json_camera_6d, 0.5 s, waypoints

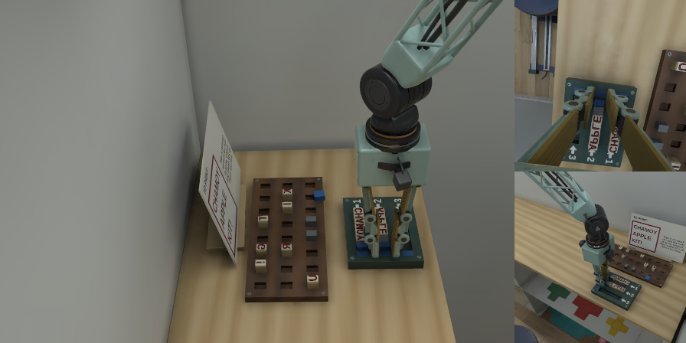R 239 133 1337, 6 80 60, -100 2 7, 25. Base. Camera 1850, -6 -80 -60
{"arm": {"position": [0.239, 0.133, 1.337], "rotation": [-0.040, 0.601, -0.798, -0.997, 0.023, 0.068], "gripper": 0.025}, "base": [0.000, 0.000, 0.000]}

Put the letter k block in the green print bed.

{"arm": {"position": [0.237, 0.117, 1.326], "rotation": [-0.042, 0.601, -0.798, -0.997, 0.022, 0.069], "gripper": 0.029}, "base": [0.000, 0.000, 0.000]}
